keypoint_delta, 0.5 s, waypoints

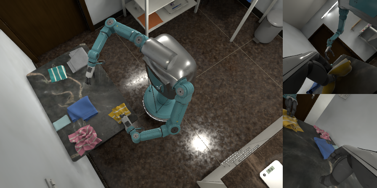R -451 1561 745, -8 98 -16, -40 -18 -90, 55, tips 15 12 124, 21 82 126, 4 82 125. L -193 1617 451, -41 72 56, 42 70 -59, 0, tips 15 -33 124, 21 -49 125, 4 -48 125. Base. Camera 2409, -3 93 37, 100 3 0

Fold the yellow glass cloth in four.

R500500500498499496502501504t500500500i500500500m500501500 L505509494495493507499498501t500498499i500494500m500492500 B500500500
